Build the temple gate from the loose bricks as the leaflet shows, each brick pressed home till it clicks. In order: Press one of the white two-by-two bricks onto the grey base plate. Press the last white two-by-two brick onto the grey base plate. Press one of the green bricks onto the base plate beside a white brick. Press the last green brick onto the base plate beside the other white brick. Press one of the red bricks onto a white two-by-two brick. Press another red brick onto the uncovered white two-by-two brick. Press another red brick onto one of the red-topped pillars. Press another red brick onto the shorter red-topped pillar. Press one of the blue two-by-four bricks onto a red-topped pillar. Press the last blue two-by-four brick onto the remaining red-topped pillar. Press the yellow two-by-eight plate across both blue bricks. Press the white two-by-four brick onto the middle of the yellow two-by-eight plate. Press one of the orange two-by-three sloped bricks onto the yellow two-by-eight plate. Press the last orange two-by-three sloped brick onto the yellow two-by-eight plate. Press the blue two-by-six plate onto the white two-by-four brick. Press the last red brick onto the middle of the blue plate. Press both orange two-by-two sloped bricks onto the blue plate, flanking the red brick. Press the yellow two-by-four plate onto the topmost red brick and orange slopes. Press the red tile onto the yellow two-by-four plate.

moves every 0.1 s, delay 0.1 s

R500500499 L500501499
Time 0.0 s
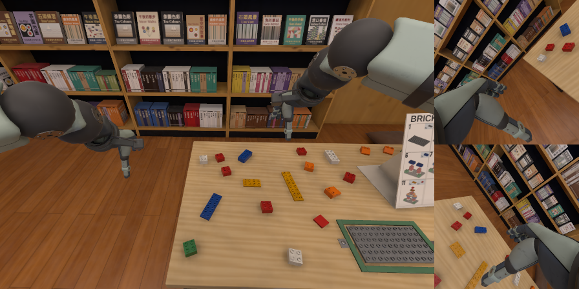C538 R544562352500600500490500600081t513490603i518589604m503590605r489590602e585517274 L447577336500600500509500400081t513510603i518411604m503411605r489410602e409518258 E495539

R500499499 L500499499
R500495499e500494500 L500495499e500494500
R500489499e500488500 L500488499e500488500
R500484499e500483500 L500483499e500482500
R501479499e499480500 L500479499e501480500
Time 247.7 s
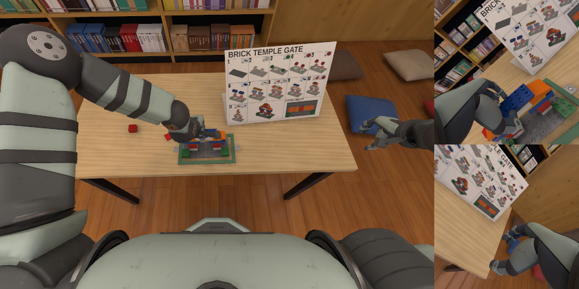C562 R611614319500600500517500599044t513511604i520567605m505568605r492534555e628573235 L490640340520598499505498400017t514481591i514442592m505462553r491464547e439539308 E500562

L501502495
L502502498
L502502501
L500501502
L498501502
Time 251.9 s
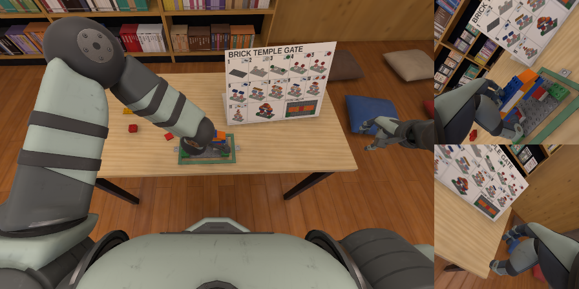C561 R611614319500600500517500599044t513511604i520567605m505568605r492534555e628573235 L490640333500600502503502400029t513489591i513433591m505463562r492466555e457536307 E500562

Li499499501
Li500502498
Li501503497
Li501502497
hold
L499501501i500500499
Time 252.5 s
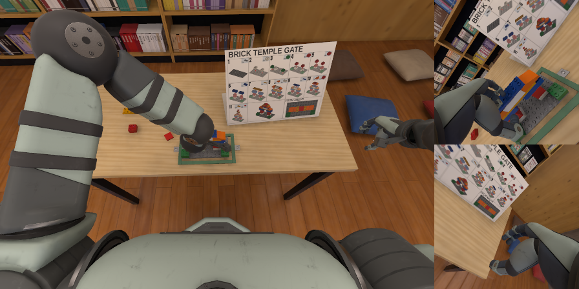C562 R611614319500600500517500599044t513511604i520567605m505568605r492534555e628573235 L490638332500600500502500400029t513489591i513432592m505463562r492466555e455534306 E500562

L499504503
L499509501
L500514499
L500515498
L500516496e501514505
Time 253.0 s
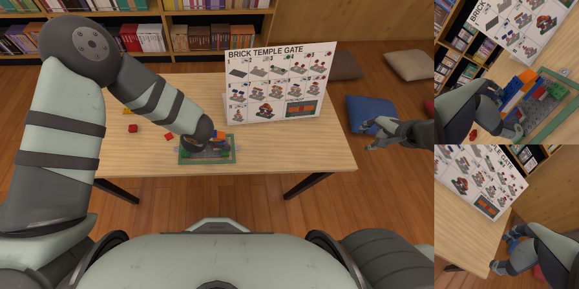C562 R611614319500600500517500599044t513511604i520567605m505568605r492534555e628573235 L490640333500600500503500400028t513489591i513434590m505463562r492466555e456536307 E500562

L500517496i499498503
L500517496i499498505
Li499497506
L500513495i499497507
L500504495i499496508
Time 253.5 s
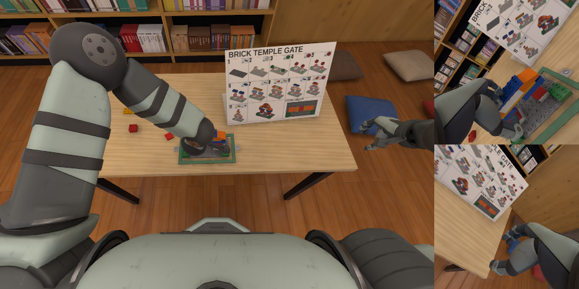C561 R611614319500600500517500599044t513511604i520567605m505568605r492534555e628573236 L490642334500600504503504400028t513489591i514434587m505463562r492466555e457539309 E500562

L501494495i499496509
L500492497i499497507
L499493498
L499495499i499500500
Li500502497
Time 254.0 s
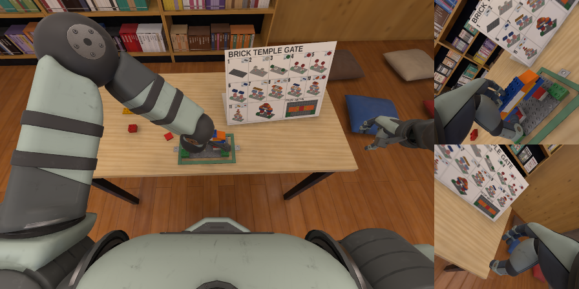C562 R611614319500600500517500599044t513511604i520567605m505568605r492534555e628573235 L490638332500600500502500400030t513489591i512430596m505463562r492466555e455535306 E500562

Li501502496
hold
L499499499i500501498
L495492500
L488485503
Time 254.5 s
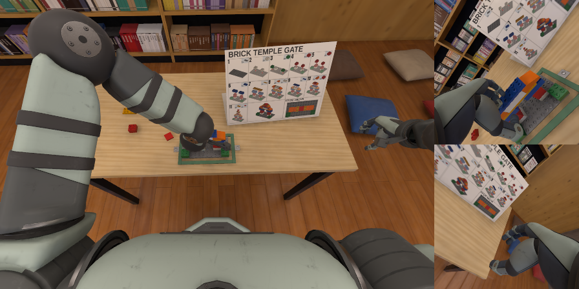C562 R611614319500600500517500599044t513511604i520567605m505568605r492534555e628573235 L490637332500600500502500400029t513489591i513432592m505463562r492466555e455534306 E500562

L473490509
L458499514500499500500
L450508517
L449512518500499499500
L449514518500498499500e449514494
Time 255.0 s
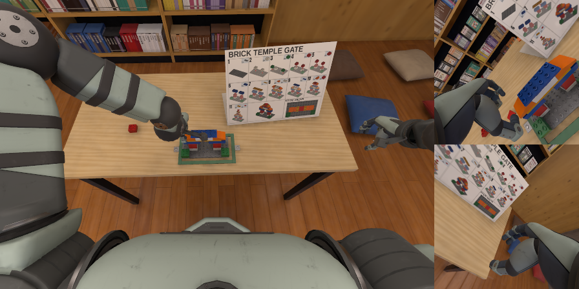C562 R611614319500600500517500599044t513511604i520567605m505568605r492534555e628573235 L472635339500600500503500400029t513489591i513433591m505463562r492466555e438531304 E500562

L449514518e452514491
L448515518500499500500e457514488
L449514518500499500500e463513487
L449514518500499500500e469514488
L449514518501498500500e472514488
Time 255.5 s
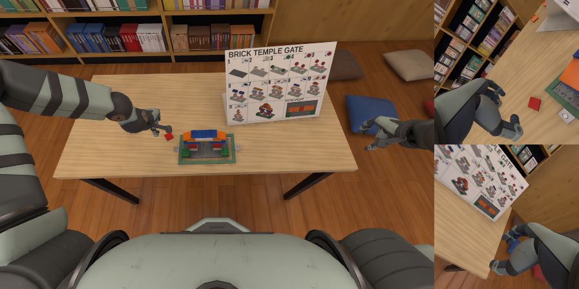C562 R611614319500600500517500599044t513511604i520567605m505568605r492534555e628573235 L445642350500600499506499400029t513489591i513433591m505463562r492466555e414538299 E500562

L449515517
L450514518500499500500
L452514517500499500500
L456514516
L466515511
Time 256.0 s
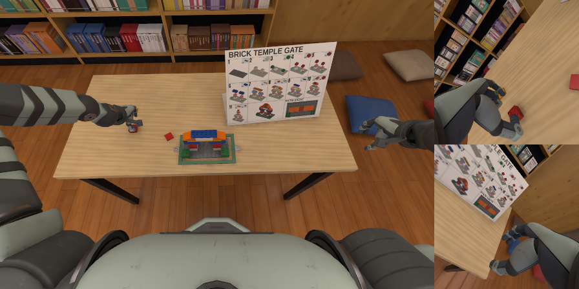C562 R611614319500600500517500599044t513511604i520567605m505568605r492534555e628573235 L418650360500600499508499400029t513489591i513433591m505463562r492466555e402546294 E500562

L479513507
L491508503
L498503501501499500500
hold
L500500499
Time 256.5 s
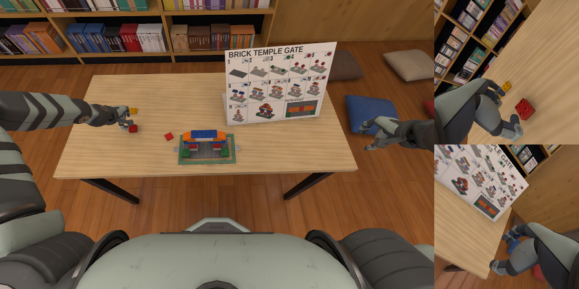C562 R611614319500600500517500599044t513511604i520567605m505568605r492534555e628573235 L410654363500600500509500400029t513489591i513433591m505463562r492466555e401551294 E500562

L500500499500500500500
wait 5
Lt500501503i500497504m500501504
Lt503506509i502490511m499496519
Lt500513513i503483513m499477537
Lt498518509i504482507m500456537
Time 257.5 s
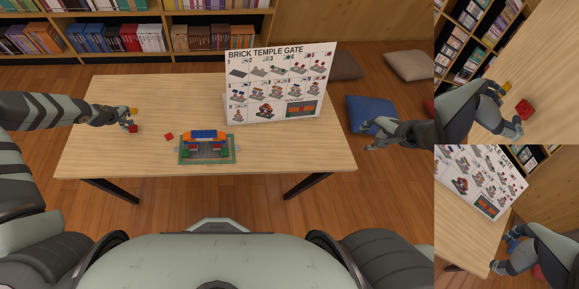C562 R611614319500600500517500599044t513511604i520567605m505568605r492534555e628573235 L410654363500600500509500400036t515493597i513425600m505463574r492466555e401551294 E500562

Lt499514504i505492502m501456523
Lt500509500i504497500m501467507
Lt500504500i503498500m501483501
Lm500492500
Li501500500
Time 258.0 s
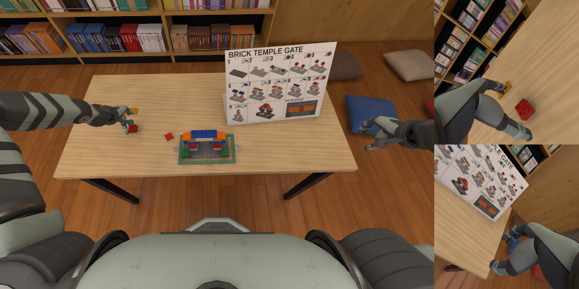C562 R611614319500600500517500599044t513511604i520567605m505568605r492534555e628573235 L410654363500600500509500400081t513510603i519411604m505412606r492466555e401551294 E500562

L500501499t500494502i500502501m500501500
L500504499t500491501i500505501m500505500
L500508499t500489501i500508501m500509500
L500509499t500489500i500510501m500511500
L501509499t500490500i500507499m500511500
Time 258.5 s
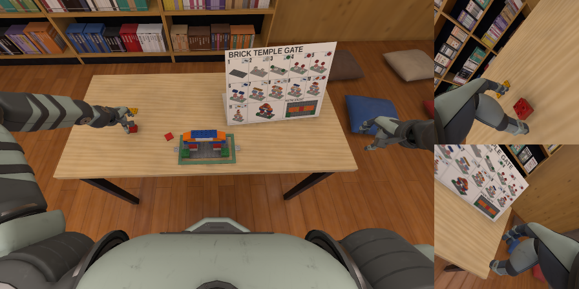C562 R611614319500600500517500599044t513511604i520567605m505568605r492534555e628573235 L410656363500600500509500400070t513501605i520419607m505417605r492466555e401552295 E500562

L501510498t500490500m500511500
L500509498t500495500i500504499m500510500
L499509499t500496500m500505500
L499509499i500504500m500504500
L500510499i500504500
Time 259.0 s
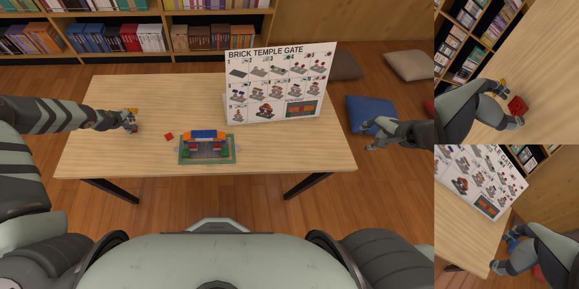C562 R611614319500600500517500599044t513511604i520567605m505568605r492534555e628573235 L410661362500600500509500400049t513490605i520427606m505431606r492466555e402556296 E500562

L500509499i500504500
L500505500t500501500i500499500
Lt500495499i500502500m500503499
Lt500499500i500501500m500500499
Lt500498500i500501500m500501500
Lt500502500i500502500m500498500
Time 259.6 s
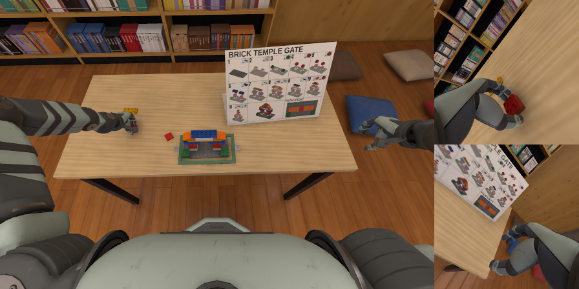C562 R611614319500600500517500599044t513511604i520567605m505568605r492534555e628573235 L410663362500600500509500400043t513487604i519431606m505434605r492466555e403558297 E500562

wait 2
Lt500496500i500502500m500504500
Lt500492500i500505500m500508500
Lt500489500i500509500m500511500
Lt500489500i500511500m500511500
Lt500496500i500506500m500505500
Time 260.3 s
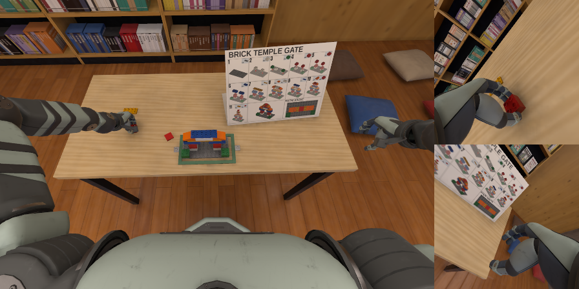C562 R611614319500600500517500599044t513511604i520567605m505568605r492534555e628573235 L410663362500600500509500400030t513481605i519439606m505440605r492466555e403558297 E500562

Lt500499499i500502499m500501499
Lt501489497i500505498m500504498r500500499
Lt502478494i499509498m500509497r500500498
Lt502473491i499512497m500512496
Lr500500498
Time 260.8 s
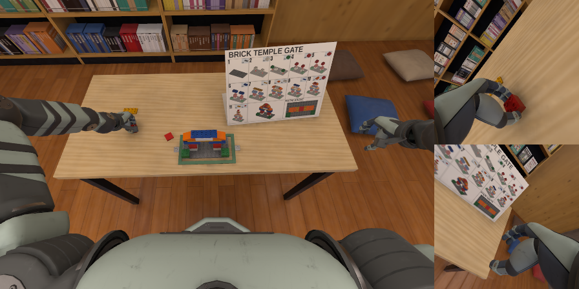C562 R611614319500600500517500599044t513511604i520567605m505568605r492534555e628573235 L410663362500600500509500400027t513480604i520441605m505441605r492466554e403558297 E500562

Li499514496m499513495r500500498
Lr500500498
Li498514496r500500498
hold
Lr500500498
L501496499
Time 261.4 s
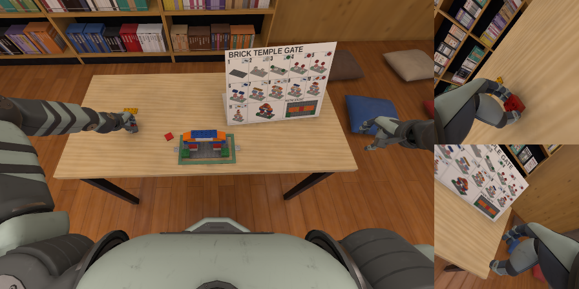C562 R611614319500600500517500599044t513511604i520567605m505568605r492534555e628573235 L410663362500600500509500400026t513480604i520441605m505441605r492466551e403558297 E500562

L502487498
L510478496r500499498
L523472493500501500500e499475494
L535472490e503477497
L543476488500501501500
